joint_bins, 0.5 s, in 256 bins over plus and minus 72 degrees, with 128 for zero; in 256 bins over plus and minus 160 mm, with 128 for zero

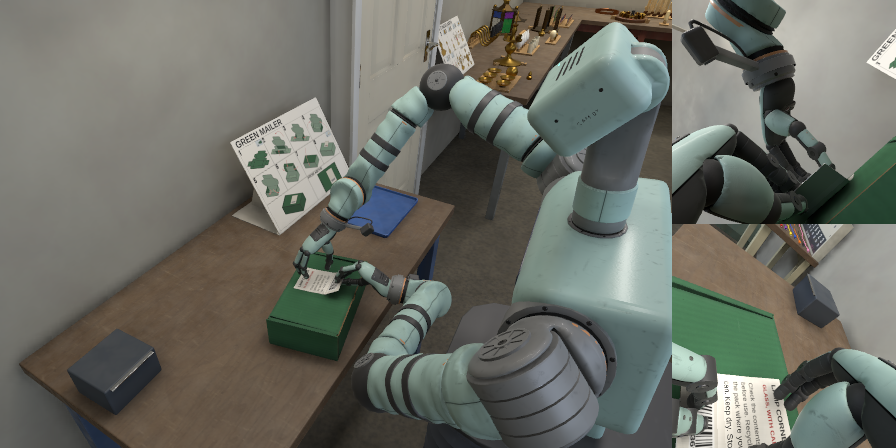R joints 113 42 -134 96 -8 3 121, 524 -86 109, -1 0 -100, 56 83 -1, 42, tips 13 12 105, 18 66 106, 4 67 106. L joints 52 -3 -84 77 80 134 -131, 459 -90 104, 84 16 -53, -51 -15 -85, 0, tips 13 -34 105, 18 -43 106, 4 -44 105. Torso joints 256. Base. Camera 105 578 804, 39 -71 -58, -88 -48 0

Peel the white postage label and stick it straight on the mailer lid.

122 124 129 124 129 125 128 135 128 128 128 128 128 128 128 128 128 128 128 128 128 129 128 128 1 128 128 128 128 128 128 128 128 128 128 128 128 128
